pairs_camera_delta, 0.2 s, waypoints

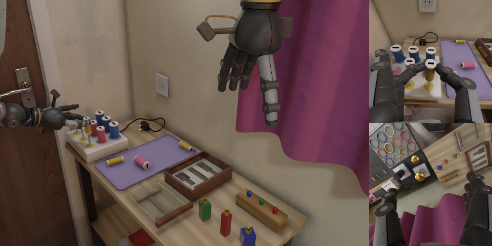R 113 -44 556, 0 88 47, -27 -45 85, 126, tips 0 -75 145, 23 74 147, 0 74 147, -23 74 147. L -351 -9 1123, 72 5 70, 63 38 -67, 15, tips 0 17 144, 23 -85 143, 0 -15 145, -23 -85 143. Base. Camera 673, 0 -88 -47

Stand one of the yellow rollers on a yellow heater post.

R: position x=+0 y=+0 z=+0 rotation rx=+0.0 ry=+0.0 rz=+0.0 index index_x=+0 index_y=+0 index_z=+0 middle middle_x=+0 middle_y=+0 middle_z=+0 ring ring_x=+0 ring_y=+0 ring_z=+0 | L: position x=+0 y=+5 z=+1 rotation rx=-0.1 ry=-0.6 rz=-0.4 grip=-15 thumb thumb_x=+0 thumb_y=-19 thumb_z=-8 index index_x=+0 index_y=-5 index_z=-3 middle middle_x=+0 middle_y=+28 middle_z=-14 ring ring_x=+0 ring_y=-4 ring_z=-3 | base forward=+0 left=+0 turn_left=+0.0
